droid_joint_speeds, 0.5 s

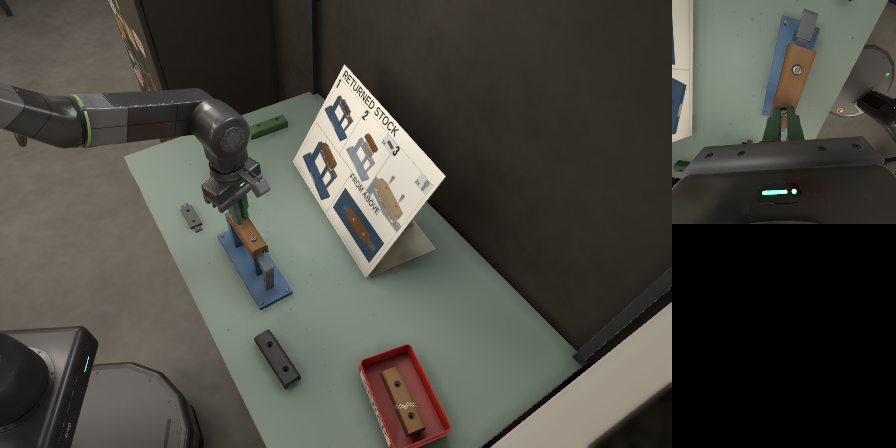R joints -38 34 78 0 69 80, 505 269 155, 0 -1 -100, -66 -75 1, 8. Torso joints 394. Base. Camera 640 -331 865, 7 62 -78, 100 -8 2

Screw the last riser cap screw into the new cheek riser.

[0.00, 0.00, 0.00, 0.00, -0.01, 2.12, 1.00, 0.000, 0.000, 0.000, 0.000]
